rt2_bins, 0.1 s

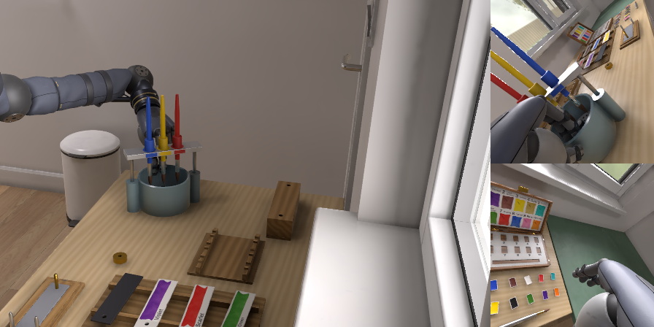R 437 62 1019, 0 0 -100, 100 0 0, 96, tips 15 -12 123, 21 106 124, 4 106 125, -13 107 122, -28 104 102. L -23 681 825, 35 1 -94, -92 22 -34, 3, tips 15 -36 124, 23 -54 125, 6 -55 125, -10 -41 59, -21 -40 54. Base. Camera 1062 119 1411, -73 54 -42, 58 82 4

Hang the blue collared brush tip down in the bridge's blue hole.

0 128 128 128 128 128 128 0 128 128 128 128 128 128 128 128 128 128 128 128 128 128 128 127 125 129 128 128 136 255 128 128 128 128 128 128 128 128 128 128 128 128 128 128 128 128 128 128
